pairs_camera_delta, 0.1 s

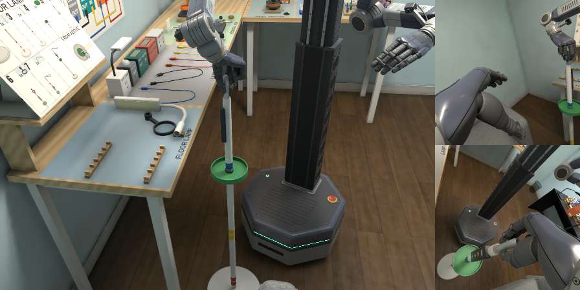R 27 -172 1079, 4 80 60, 67 -47 58, 8, tips 13 33 124, 24 55 126, 6 56 125, -10 40 64, -21 39 58. L 454 -214 1008, -60 68 42, 56 -3 83, 96, tips 15 12 123, 21 -106 124, 4 -106 125, -13 -107 122, -28 -104 102. Base. Camera 1604, -5 -80 -60

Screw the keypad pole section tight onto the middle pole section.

R: position x=-1 y=+0 z=+1 rotation rx=+0.9 ry=+20.6 rz=+15.0 grip=-8 thumb thumb_x=+3 thumb_y=+13 thumb_z=-4 index index_x=-2 index_y=-7 index_z=-2 middle middle_x=-1 middle_y=-6 middle_z=-3 ring ring_x=+0 ring_y=+0 ring_z=-3 little little_x=+1 little_y=+0 little_z=-2 | L: position x=+0 y=+0 z=+0 rotation rx=-0.1 ry=+0.0 rz=-0.1 | base forward=+0 left=+0 turn_left=+0.0
